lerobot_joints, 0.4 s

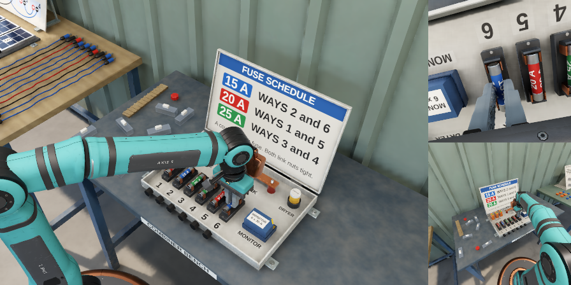R joints 48 -8 114 0 74 -28, 396 -373 47, 0 0 -100, 35 94 0, 12. Camera -330 -598 1032, 67 26 -70, 35 -94 -1
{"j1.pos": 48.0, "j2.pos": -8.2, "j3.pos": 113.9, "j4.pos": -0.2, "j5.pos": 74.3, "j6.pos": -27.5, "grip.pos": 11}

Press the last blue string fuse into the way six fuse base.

{"j1.pos": 48.0, "j2.pos": -7.7, "j3.pos": 116.0, "j4.pos": -0.2, "j5.pos": 71.7, "j6.pos": -27.5, "grip.pos": 0}
